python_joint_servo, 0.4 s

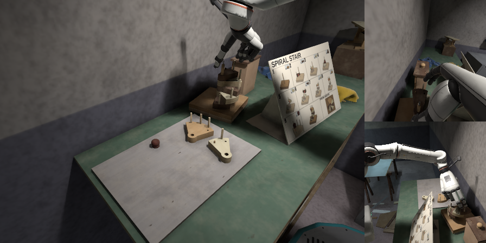R joints 2 34 75 -73 86 115, 749 -211 1067, 39 -22 -89, -46 -89 2, 109, tips 21 1 177, 34 132 178, 9 131 178, -14 58 93, -31 57 83. Torso joints 530. Base. Camera 525 635 1349, 38 -73 -56, -89 -46 -1
arm.servo_j([0.043, 0.599, 1.313, -1.273, 1.506, 2.004])
arm.gripper.move(0.109)
arm.move_thumb(0.021, 0.001, 0.177)
arm.move_index(0.034, 0.132, 0.178)
arm.move_middle(0.009, 0.131, 0.178)
arm.move_ring(-0.014, 0.058, 0.093)
arm.move_little(-0.031, 0.057, 0.083)
torso.move(0.530)
base.move(0.000, 0.000, 0.000)

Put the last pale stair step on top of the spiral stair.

arm.servo_j([-0.075, 0.458, 1.459, -1.259, 1.463, 1.970])
arm.gripper.move(0.114)
arm.move_thumb(0.021, -0.002, 0.177)
arm.move_index(0.034, 0.135, 0.178)
arm.move_middle(0.009, 0.134, 0.178)
arm.move_little(-0.030, 0.056, 0.084)
